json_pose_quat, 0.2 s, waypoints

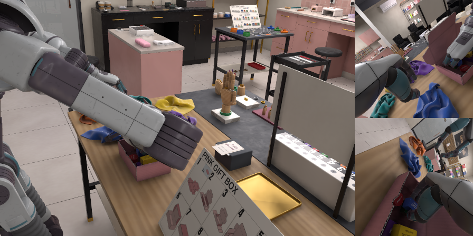R 465 48 57, 45 -5 -89, 11 99 0, 36, tips 21 22 153, 31 78 155, 6 80 155. L 428 279 183, 19 -6 -98, -93 30 -20, 31, tips 21 -32 153, 30 -83 154, 6 -83 154. Base. Camera 36 -1096 794, 42 80 -44, 89 -45 3
{"right": {"position": [0.465, 0.048, 0.057], "rotation": [0.232, 0.053, 0.971, -0.014], "gripper": 0.036, "thumb": [0.021, 0.022, 0.153], "index": [0.031, 0.078, 0.155], "middle": [0.006, 0.080, 0.155]}, "left": {"position": [0.428, 0.279, 0.183], "rotation": [0.061, -0.588, 0.802, -0.080], "gripper": 0.031, "thumb": [0.021, -0.032, 0.153], "index": [0.030, -0.083, 0.154], "middle": [0.006, -0.083, 0.154]}, "base": [0.000, 0.000, 0.000]}

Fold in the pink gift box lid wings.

{"right": {"position": [0.466, 0.047, 0.056], "gripper": 0.055, "thumb": [0.021, 0.016, 0.153], "index": [0.030, 0.093, 0.155], "middle": [0.006, 0.093, 0.154]}, "left": {"position": [0.429, 0.279, 0.183]}}
